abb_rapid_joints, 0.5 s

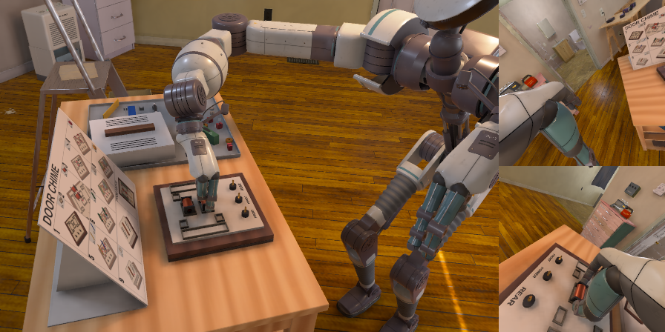R joints 120 60 -90 104 105 -54 -30, 727 -214 60, 0 0 -100, 38 93 0, 22, tips 22 29 153, 23 87 155, 9 56 78. L joints 128 70 -65 129 76 -94 61, 617 291 294, 0 0 -100, -100 -9 0, 119, tips 22 14 152, 30 -130 154, 6 -130 154. Torso joints 317. Base. Camera 1180 470 732, -54 -62 -57, -78 63 5
T_ROB_R: MoveAbsJ [120.3,60.2,-89.7,103.9,105.0,-54.1,-30.3], vmax, fine, tool0;
T_ROB_R: g_MoveTo 22.5;
T_ROB_R: Set_thumb [21.5,28.5,152.9];
T_ROB_R: Set_index [22.6,87.0,154.5];
T_ROB_R: Set_middle [8.9,55.8,78.4];
T_ROB_L: MoveAbsJ [128.0,70.3,-65.3,129.3,75.5,-93.8,60.6], vmax, fine, tool0;
T_ROB_L: g_MoveTo 119.0;
T_ROB_L: Set_thumb [21.5,13.6,151.9];
T_ROB_L: Set_index [29.9,-129.6,153.6];
T_ROB_L: Set_middle [5.8,-130.2,154.5];
Set_torso [317.4];
Set_base [0.0,0.0,0.0];

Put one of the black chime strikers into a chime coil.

T_ROB_R: MoveAbsJ [120.3,60.2,-89.7,103.9,105.0,-54.1,-30.4], vmax, fine, tool0;
T_ROB_R: g_MoveTo 28.3;
T_ROB_R: Set_thumb [21.3,23.7,152.9];
T_ROB_R: Set_index [21.5,91.0,154.4];
T_ROB_R: Set_middle [8.9,54.3,86.0];
